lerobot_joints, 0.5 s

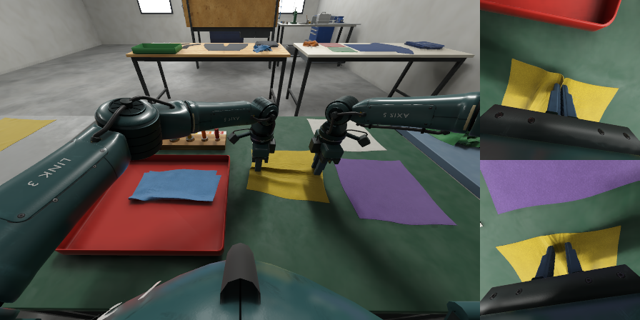R joints 106 43 -121 89 -77 71 -45, 508 -257 24, -1 0 -100, -100 7 1, 21. L joints 91 -5 -104 55 -81 79 145, 525 -62 14, 0 0 -100, 100 -7 0, 2. Torso joints 318. Base. Head 0 43. Camera 112 0 432, 73 0 -68, 0 -100 0
{"right_j1.pos": 105.8, "right_j2.pos": 43.1, "right_j3.pos": -121.1, "right_j4.pos": 89.2, "right_j5.pos": -77.0, "right_j6.pos": 70.8, "right_j7.pos": -45.4, "right_grip.pos": 19, "left_j1.pos": 91.1, "left_j2.pos": -5.1, "left_j3.pos": -103.8, "left_j4.pos": 55.1, "left_j5.pos": -80.9, "left_j6.pos": 79.2, "left_j7.pos": 145.1, "left_grip.pos": 2, "t1.pos": 318.5, "forward.pos": 0.0, "left.pos": 0.0, "turn_left.pos": 0.0, "pan.pos": 0.1, "tilt.pos": 43.0}

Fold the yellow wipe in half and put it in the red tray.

{"right_j1.pos": 106.3, "right_j2.pos": 44.1, "right_j3.pos": -121.4, "right_j4.pos": 91.8, "right_j5.pos": -77.7, "right_j6.pos": 70.5, "right_j7.pos": -43.8, "right_grip.pos": 50, "left_j1.pos": 90.9, "left_j2.pos": -5.1, "left_j3.pos": -104.0, "left_j4.pos": 54.9, "left_j5.pos": -80.9, "left_j6.pos": 79.2, "left_j7.pos": 144.9, "left_grip.pos": 1, "t1.pos": 318.4, "forward.pos": 0.0, "left.pos": 0.1, "turn_left.pos": 0.0, "pan.pos": 0.1, "tilt.pos": 43.0}
